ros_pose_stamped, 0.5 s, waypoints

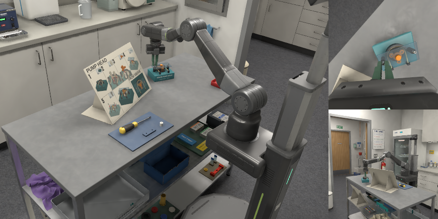R 786 -91 100, 0 0 -100, -53 -85 0, 8. Base. Camera -496 1096 901, 59 -60 -54, -68 -73 6
pose: {position: {x: 0.7863, y: -0.0912, z: 0.0999}, orientation: {x: -0.961, y: 0.278, z: 0.002, w: 0.002}}
gripper: {position: 0.0079}
base: {forward: 0.0000, left: 0.0000, turn_left: 0.000}

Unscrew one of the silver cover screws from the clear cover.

pose: {position: {x: 0.7866, y: -0.0913, z: 0.0995}, orientation: {x: -0.961, y: 0.278, z: 0.002, w: 0.002}}
gripper: {position: 0.0199}
base: {forward: 0.0001, left: 0.0000, turn_left: 0.000}
